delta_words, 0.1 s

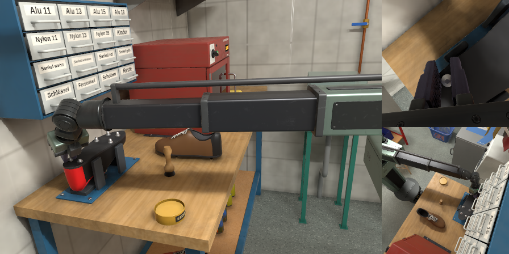R -389 343 793, -38 79 49, 75 -5 66, 16. Base. Camera 474, -2 34 94, 100 6 0

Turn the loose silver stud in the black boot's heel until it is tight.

R away 1 cw 7 close 16 B500500500
